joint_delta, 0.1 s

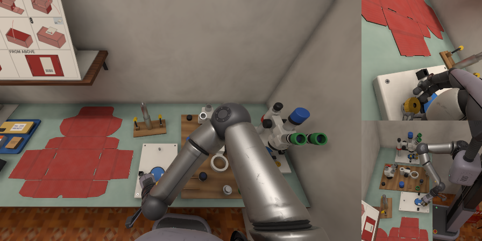R joints 93 -9 52 126 -149 -75 123, 249 142 48, 0 0 -100, 84 54 0, 27, tips 12 19 104, 20 59 105, 5 59 105, -8 34 52. Torso joints 820. Base. Camera 123 6 684, 59 5 -81, 8 -100 0

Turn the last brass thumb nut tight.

R590551435507362808315489t501506500i499494500m500495500r500500503 B500500500
